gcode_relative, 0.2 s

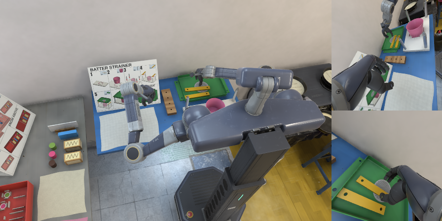R 605 -5 94, -1 0 -100, 100 -5 -1, 42, tips 15 19 124, 24 75 125, 6 75 125, -10 40 66, -22 39 60. L 393 373 252, 0 0 -100, -65 76 0, 36, tips 15 -21 124, 21 -72 125, 4 -72 125, -12 -73 122, -28 -75 109. Base. Camera -473 493 1442, 55 -14 -83, -22 -98 2

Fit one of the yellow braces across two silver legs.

T1 G91 G1 X0.5 Y0.0 Z-23.0 A0.0 B-0.4 C-0.7 S41.2
T2 G91 G1 X0.0 Y0.0 Z0.0 A0.0 B0.0 C0.0 S35.6
